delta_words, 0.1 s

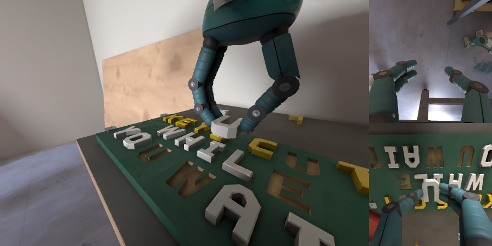R 61 49 157, 0 100 0, -75 0 66, 29, tips 0 -22 146, 12 23 147, -12 24 146. L -546 -22 268, 0 100 0, 70 0 -71, 56, tips 0 37 145, 12 -35 147, -12 -36 146. Base. Camera 130, 0 34 94, 100 0 0

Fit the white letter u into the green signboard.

R left 65 down 6 away 10 cw 2 tipleft 1 close 14t500514496i500490497m500490497 L right 0 tipaway 0 close 1t500500500i500499500m500500500 B500500500
